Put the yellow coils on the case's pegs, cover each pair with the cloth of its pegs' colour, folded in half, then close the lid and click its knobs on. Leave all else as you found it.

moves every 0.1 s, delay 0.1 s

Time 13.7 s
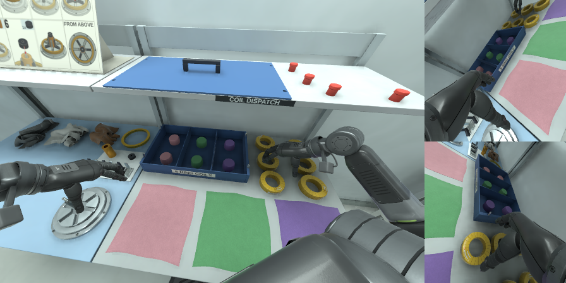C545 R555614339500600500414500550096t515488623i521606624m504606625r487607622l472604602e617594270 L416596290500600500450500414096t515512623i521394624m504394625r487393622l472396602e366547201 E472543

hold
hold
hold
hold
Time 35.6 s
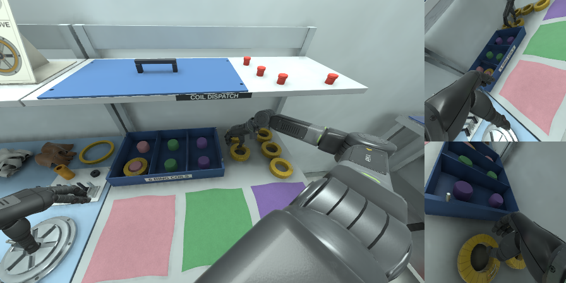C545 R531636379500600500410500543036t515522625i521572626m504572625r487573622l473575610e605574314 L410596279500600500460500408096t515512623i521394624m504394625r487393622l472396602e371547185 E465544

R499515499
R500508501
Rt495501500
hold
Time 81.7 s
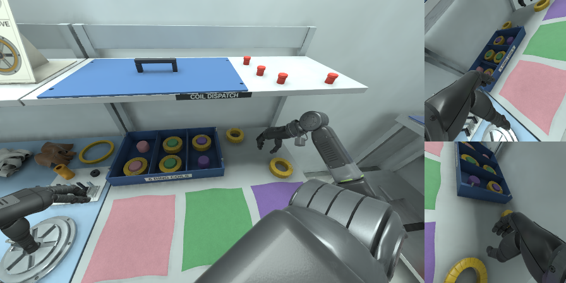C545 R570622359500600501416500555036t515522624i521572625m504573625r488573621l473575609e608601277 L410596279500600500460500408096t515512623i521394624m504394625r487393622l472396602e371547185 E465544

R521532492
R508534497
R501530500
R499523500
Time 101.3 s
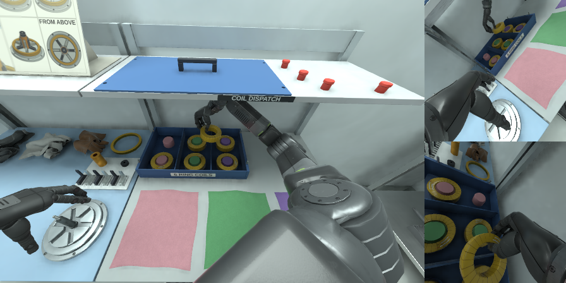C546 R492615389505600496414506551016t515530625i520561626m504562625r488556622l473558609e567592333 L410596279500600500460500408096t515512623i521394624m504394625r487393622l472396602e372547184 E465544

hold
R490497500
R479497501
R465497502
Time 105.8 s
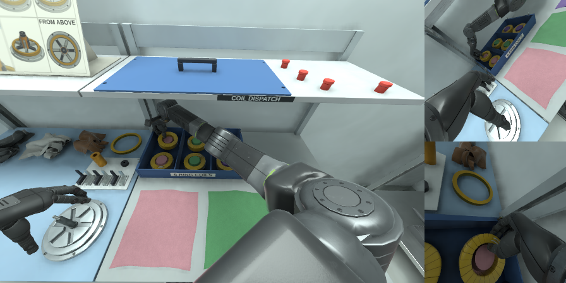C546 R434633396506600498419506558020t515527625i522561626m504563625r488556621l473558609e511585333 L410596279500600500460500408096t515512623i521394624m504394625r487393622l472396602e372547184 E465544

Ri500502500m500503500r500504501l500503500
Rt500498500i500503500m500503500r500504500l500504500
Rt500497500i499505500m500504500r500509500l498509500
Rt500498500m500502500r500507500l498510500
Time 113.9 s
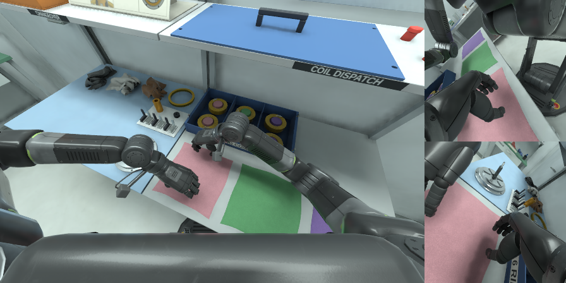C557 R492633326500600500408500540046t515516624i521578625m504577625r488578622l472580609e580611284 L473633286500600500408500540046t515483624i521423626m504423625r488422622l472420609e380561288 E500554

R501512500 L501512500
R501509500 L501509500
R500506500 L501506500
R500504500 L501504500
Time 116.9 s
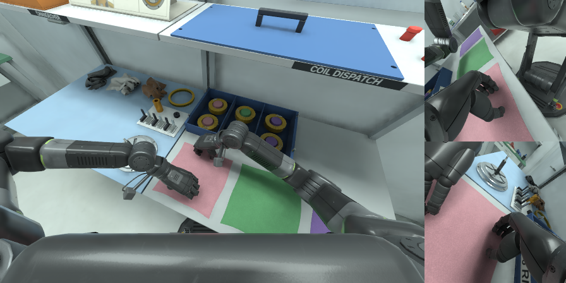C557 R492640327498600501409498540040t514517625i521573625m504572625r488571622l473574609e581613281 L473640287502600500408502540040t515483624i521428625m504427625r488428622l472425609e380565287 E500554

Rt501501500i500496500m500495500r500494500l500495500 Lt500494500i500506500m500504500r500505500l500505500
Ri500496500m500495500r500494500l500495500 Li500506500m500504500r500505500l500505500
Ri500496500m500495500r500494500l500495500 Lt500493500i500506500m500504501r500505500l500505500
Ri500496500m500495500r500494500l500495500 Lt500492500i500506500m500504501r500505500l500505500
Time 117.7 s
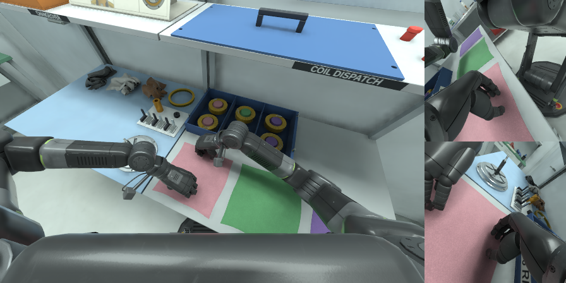C557 R492640327498600501409498540029t514516624i521562625m504558625r488555622l473561609e581613281 L473640287502600500408502540026t515482625i521443625m504439625r488441622l472439609e380564287 E500554

Ri500496500m500495500r500494499l500495500 Lt500497499i500505500m500505500r500505500l501506500
Ri500496500m500495500r500495500l500495500 Li500506499m500506500r500505500l501506500
Ri500496500m500495500l500495500 Li500506499m500505500r500506500l500506500
Ri500496500m500495500r500498500l500495500 Lm500505500r500506500l500506500
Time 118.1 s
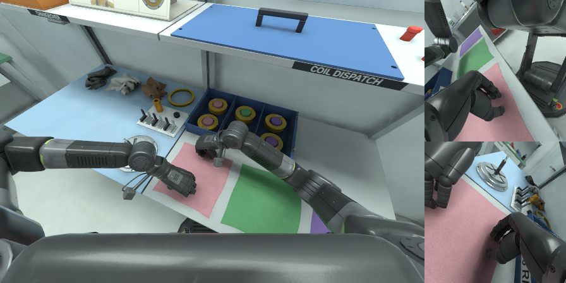C557 R492640327498600501409498540024t514516624i521558625m504553625r488549622l473555609e581613281 L473640287502600500408502540020t515482625i521449626m504445625r488447622l473446610e380564287 E500554

Ri500495500m500495500l500495500 Lm500506500
Ri500495500
Ri500495500 Lt501484498i499505498m500504498
Ri500495499 Lt503463488i498515492m501509494
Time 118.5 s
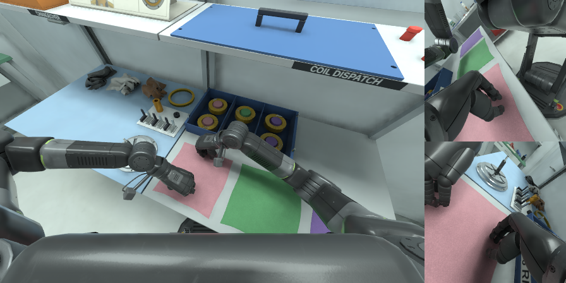C557 R492640327497600501409497540019t514517624i521552626m504548626r488547622l472549609e580613281 L473640286503600499409503540012t515479624i521454624m504449627r488452622l472451610e380565287 E500554

Rt501508500i500497499 Lt506449474i497524485m501514491r500501500
Rt503530494i499490495m501493496 Lt499501502i501496502m500500501
R502502500t506550482i498481490m501487493 Lt501502503m499498503
Rt508559468i497474484m502485490 Lt501500503
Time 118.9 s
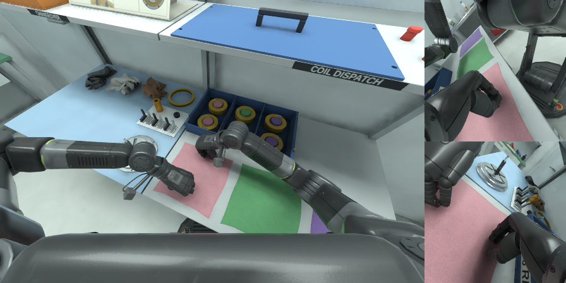C557 R492640327498600501409498540000t515530623i521544623m505544624r488547622l473549609e581613281 L473640286503600499408503540000t514464622i521455624m505455623r488453622l472452610e380565287 E500554

Rt507543472i497476485 Lt501496501
Rt500495504i501503502m499505503 Lt501495501
Rt500497504i500501501 Lt501494500
Rt500500503 Lt501493500i500499500
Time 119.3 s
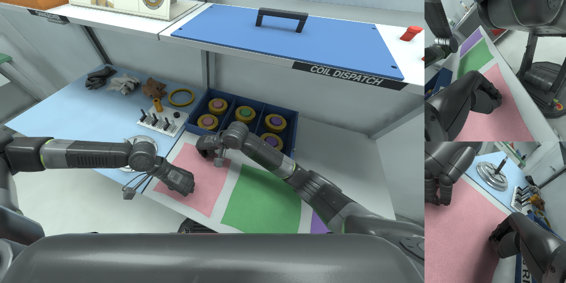C557 R492640327498600501409497540000t515538622i521547624m504543624r488547622l473549609e581613281 L473640287502600499408502540000t514462625i521452625m504454625r488453622l472452610e380565287 E500554

Rt500504501 Lt501492499
R501499500 L501499500t501491499
Rt501505500 Lt503478491i498510496m501505497
Rt501507500 Lt506460477i497521490m501511494
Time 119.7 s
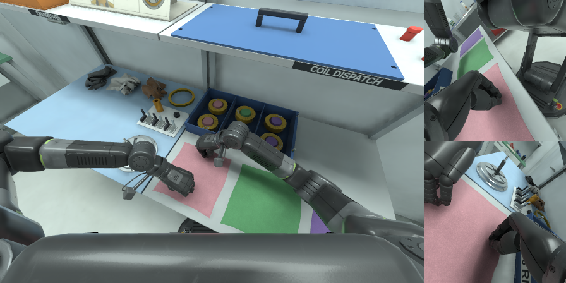C557 R492640327498600501409497540000t514539625i521548625m504546626r488547622l473549609e581613281 L473639287502600499408502540000t515459626i522449626m504452626r488453622l472452610e380564287 E500554

Lt510449459i496532481m502517489
Rt500508499 Lt510451461
Rt503525488i498487494m501494496 Lt509455463
Rt506546474i497475487m502488493 Lt510456465m502516490
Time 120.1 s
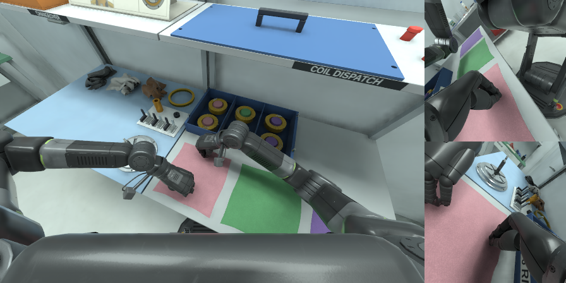C557 R492639327498600501409497540000t514541626i521549625m504547626r488547622l473549609e581613281 L473640287502600499408503540000t514451622i522449626m504453625r488453622l472452610e380565287 E500554

Rt510556459i497468480m502484489 Lt510457465
Lt501507503i499501500m500498501r500498500l500499500
Rt511551462m503485490 Lt500508502i500499500m500496501r500496500l500496500
Ri495470481 Lt500507501
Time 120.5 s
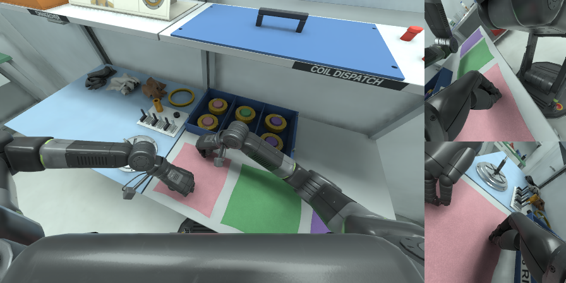C557 R492640327498600501409497540000t513549623i521547625m503547625r488547622l473549609e581613281 L473639287503600499408503540000t514453623i522447626m504453625r488453622l472451609e380564287 E500554

Li500501500
R500500500t511547463 Lt500496497i500503499m500498500
Lt501487494i500505498m500502498
Lt501491497i500503499m500502499
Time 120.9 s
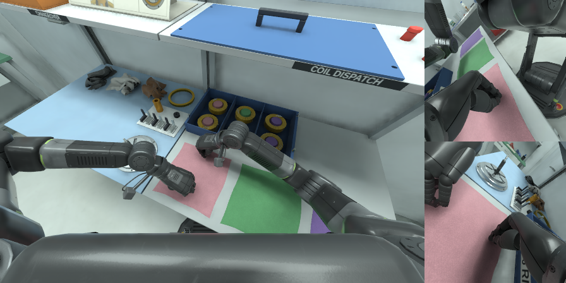C557 R492640327498600501409497540000t513551623i522547625m503547625r488547622l473549609e581613281 L473639287502600499408503540000t513457623i522450625m503450625r488450622l472448610e380565287 E500554

Lt501498499i500499500m500501500
hold
Lt501499499
hold
Li501498501
Lt500497499
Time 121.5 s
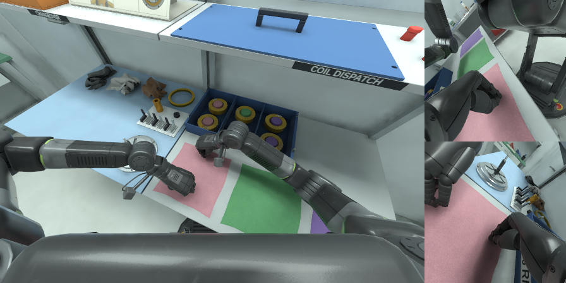C557 R492640327498600501409497540000t513551623i522547625m503547625r488547622l473549609e581613281 L473640287502600499408503540000t513458622i522451625m503450626r488449622l472448610e380565287 E500554

hold
hold
hold
Li500501500
Li499501500
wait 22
Lt500497500i500501500
hold
hold
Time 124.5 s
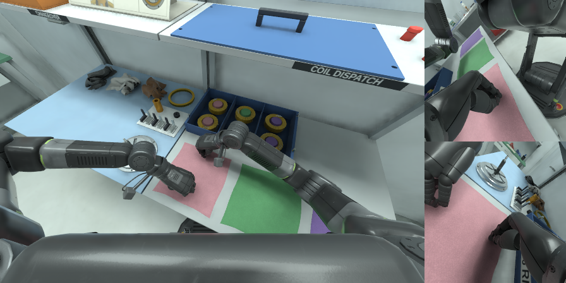C557 R492640327498600501409497540000t513551623i522547625m503547625r488547622l473549609e581613281 L473640287502600499408503540000t513457623i522450626m503450626r488449622l472448610e380565287 E500554

hold
hold
Lt500498499
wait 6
Li499502499
Lt500497499
R501498500 L500498500
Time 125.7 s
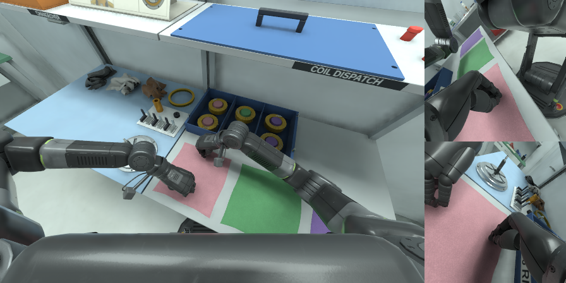C557 R492640327498600501409497540000t513551623i522547625m503547625r488547622l473549609e581613281 L473640287502600499408503540000t513456623i522449626m503450626r488449622l472448610e380565287 E500554

R501496500 L500496500500500501500
R501494500 L501494500
R500494499499500499500 L501494499
R500495499 L501495499
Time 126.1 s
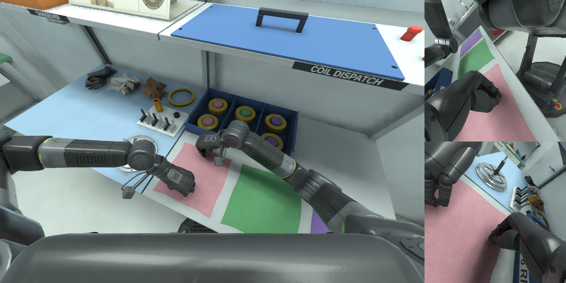C557 R492638327498600501409498540000t513551623i522547625m503547625r488547622l473549609e581613281 L473638287502600499408502540000t513456623i522449626m503450626r488449622l472448610e380564287 E500554

hold
Rt501492501i500503501m501503500r500504500l500504500 L501499500500500501500
Rt500492501m500503500
Rt500493501i500502501
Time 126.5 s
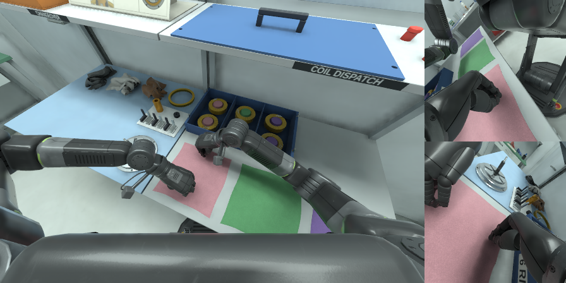C557 R492638327499600500409498540000t514548623i523551626m504548625r488550621l473551609e580612282 L473637287501600499408501540000t513456623i522449626m503450626r488449622l472448610e380563287 E500554

Rt500504498i500495499m499500500
Rt501506497i500494498
Rt500500499i501498499m499502501r500501500l499501500 Lt500499500i500501500m500500499r500499500l500499500
Rt499485503i500512503m498514504r499514503l497513503 Lt499513503i501488503m499487502r499487503l497488502
Rt499460504i502532504m498536505r498532503l496529502 Lt499536503i503468503m498467502r499466503l497469501
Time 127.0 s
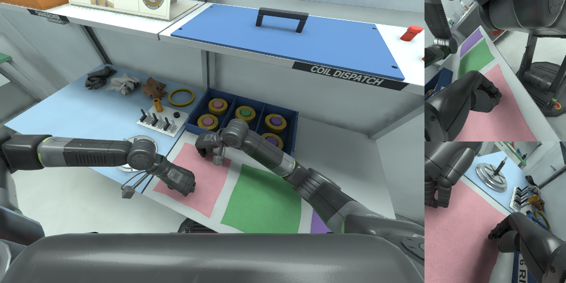C557 R492638327498600500409498540000t514546622i524552626m502551626r487554622l471556610e580612282 L473637287501600499408501540000t513458623i522447627m503447626r487447623l472445610e380563287 E500554

Rt499448501i501546500m499547501r497543500l501535498 Lt500548501i500458501m500458501r499456500l500458496
R501499500t500459499i500532499m501536498r500530499l502530494 Lt501538498m502469498r501467497
Rt501478497i497522496m503519496r502515498l502517495 Lt502520497i498477496m502480497
Rt501493499m502507498r503508498l501509497 Li498489497r501493498l501493497
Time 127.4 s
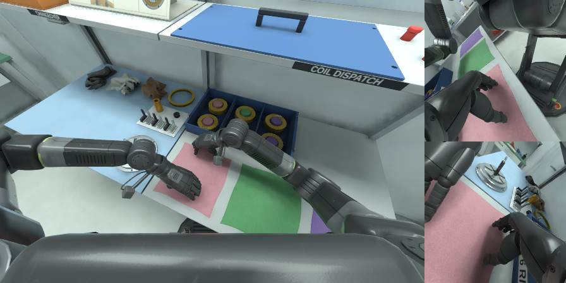C557 R492638327498600500409498540086t513495624i524594628m502597627r486594623l471594607e580612282 L473637287501600499408501540083t513504624i522407628m504405626r487404622l471404607e380563287 E500554

Ri498506498l501505498 Lt501502500i499494498
Rm501501499l501503498
Rl500502499 Lt501500501i500496498
Rt501501500i499504498 Li500496498
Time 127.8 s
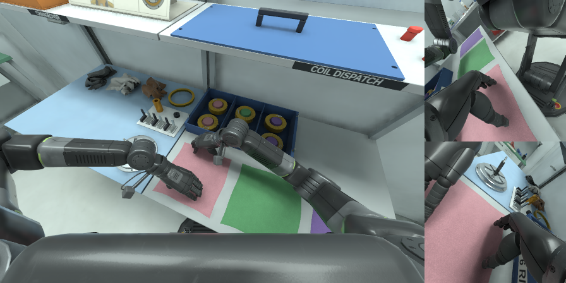C557 R492638327498600500409498540089t514493624i522596627m504600626r488600622l473597606e580612282 L473637287501600499408501540089t514506624i521405627m504401625r487401622l472400605e380563287 E500554

Ri499504498 Li500496498
Ri499504498 Li500496498
Ri500504498 Li500496498
Ri500504498 Li500496498
Ri500504498 Li500496498
Ri500504498 Li500496498
Ri500504498 Li500496498
hold
Li500495498
Li500495498
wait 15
R501502499 L500501499
R501504499 L500504499
R501505500 L501505500
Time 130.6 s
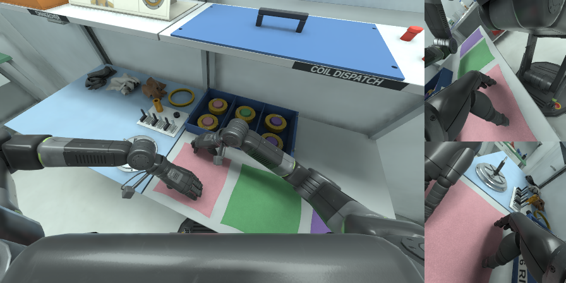C557 R492638327498600500409498540088t515494624i521595627m504600625r488600622l472599605e581613282 L473638286501600499408501540088t515506625i520405627m504401625r487401622l472400605e380564287 E500554

R500504500 L501504500
R500503500 L501502500
R501502499 L501502499
R501501499i501505498
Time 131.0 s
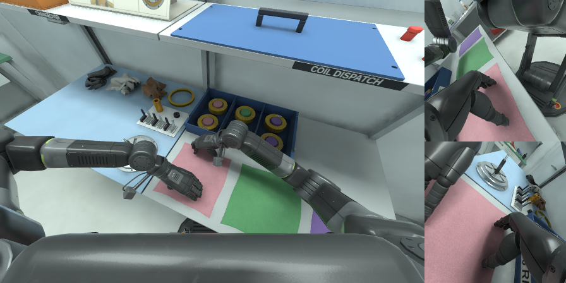C557 R492640327498600500409498540088t515494624i520595627m504600625r488600622l472599605e580613281 L473640287501600499408501540088t515506625i520405627m504401625r487401622l472400605e380565287 E500554

Ri501506497 Lt500498500i501493498m500501500r500501500l501501501
Rt501500501i501506496 Lt500487502i501498499m501504500r500503500l501503501
Ri501507495 Lt501476502i500504501m501507500
Ri501508494 Lt501473501i500508501m500508500r500503500
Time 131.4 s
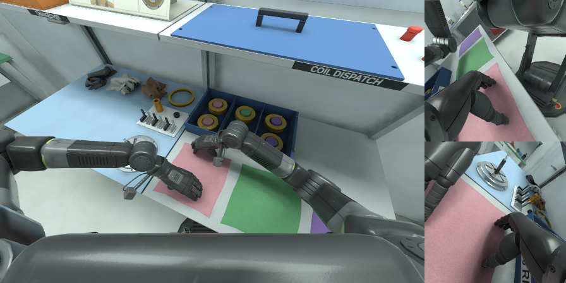C557 R492640327498600500409498540089t514495625i521598626m504600625r488600622l472599605e580613281 L473640287501600499408501540083t515501625i521404627m504403625r488402622l472403606e380565288 E500554

Ri500502499 L500500500500500499500t501483501i500505501m500504500r500502500l500501501
R502502500501500501500i500499502 L501501500t501493500i500501500r500503500l500502501
R502502500501500502500i499496503 L501502500499500498500t500500499i500498499r500504500l500503502
Rt501499499 L502502499t500504499i500496498m500499500r500503500
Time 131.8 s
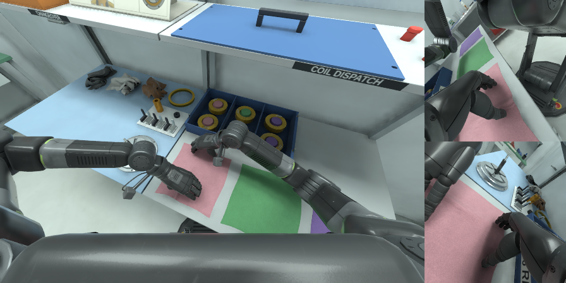C557 R492640327498600501409498540091t515495625i521601624m504600625r488600622l472599605e581613281 L473639287502600499408502540067t515491626i521408628m504409625r488406622l473405607e380565287 E500554

Lt500504499r500502500l500502501
Lt500517498i500493498m500492500r500493500l500494497
Lt500519498r500492500
Lt500520497
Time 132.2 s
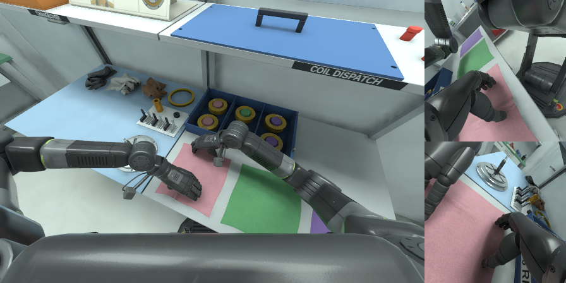C557 R492640327497600501409497540090t515494624i521599625m504600625r488600622l472599605e581613281 L473640287502600499408503540079t515497625i521403626m504404625r488404622l473405607e380565287 E500554

Lt501514497
R500499500500500500500t501500500 L500499500500500500500
L501499500t501504498
Lt500497501
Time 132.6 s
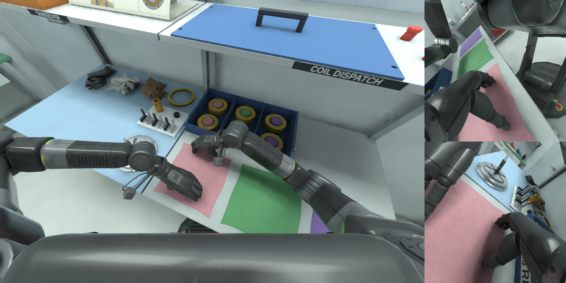C557 R492640327498600501409498540090t515494624i521599625m504600625r488600622l472599605e580613281 L473640286502600499409503540096t516514622i521400625m504401625r488400622l473403606e380565287 E500554

Lt499493502
Lt499493502l499497499
Rt500503500i500498500m500499500r500499500l500499501 Li500502500m500501500r500501500l499502501
Rt500509500i500492500m500493500r500494500l500494503 Lt500491501i500508500m500507500r500507500l499505502
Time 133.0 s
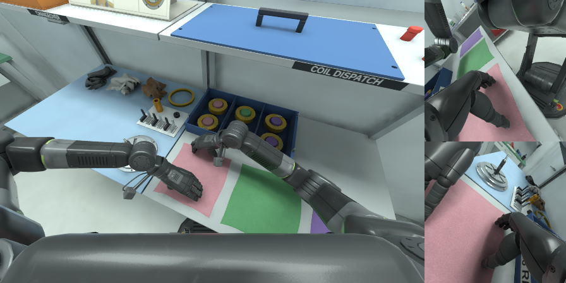C557 R492640327498600501409498540090t515494624i521599625m504600625r488600622l472599605e581613281 L473640287503600499409503540093t515509624i521401625m504401625r488400622l473402606e380565287 E500554

R501500500t499512500i500488500m500488500r500488500l500491504 Lt500487500i500512500m500512500r500512500l500507503
Rt499507500i500494500m500489500 Lt500487500i500505500m500511500l500502501
Rt500506500i500495500m500495500r500495500l500497501 Lt500494500i500505500m500505500r500505500l500504501
Rt500508501i500496501r500495500l500495501 Lt500495500m500502500r500502500
